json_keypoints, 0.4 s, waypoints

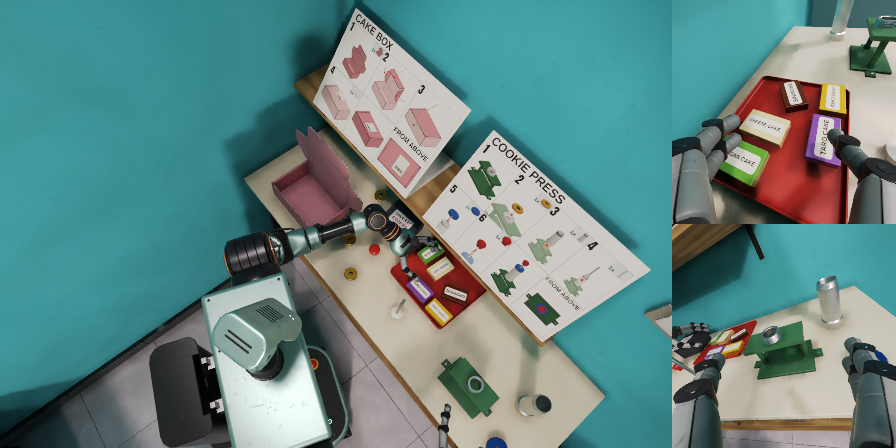R 468 -261 958, 80 51 -32, 41 -85 -33, 126, tips 0 -75 146, 12 74 147, -12 74 147. L 571 218 903, 55 -62 -56, -79 -60 -11, 96, tips 0 57 146, 12 -56 147, -12 -56 147. Base. Camera 124 -145 2238, 15 39 -91, 95 -31 2
{"right": {"points": [372.1, -322.5, 996.3, 438.1, -199.3, 982.0, 497.7, -323.6, 933.5], "thumb": [0.0, -74.9, 145.6], "index": [11.5, 73.6, 146.7], "middle": [-11.5, 73.6, 146.7]}, "left": {"points": [504.3, 292.1, 970.0, 524.9, 182.8, 896.6, 616.4, 252.7, 909.6], "thumb": [0.0, 57.1, 145.6], "index": [11.5, -55.8, 146.6], "middle": [-11.5, -55.8, 146.6]}, "base": [0.0, 0.0, 0.000]}

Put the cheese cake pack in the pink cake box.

{"right": {"points": [371.8, -322.5, 996.2, 437.8, -199.3, 982.0, 497.6, -323.5, 933.6]}, "left": {"points": [603.4, 299.0, 965.1, 579.0, 196.6, 883.3, 690.3, 228.0, 893.2], "thumb": [0.0, 57.3, 145.5], "index": [11.5, -55.6, 146.2], "middle": [-11.5, -55.6, 146.2]}, "base": [0.1, -0.1, 0.000]}
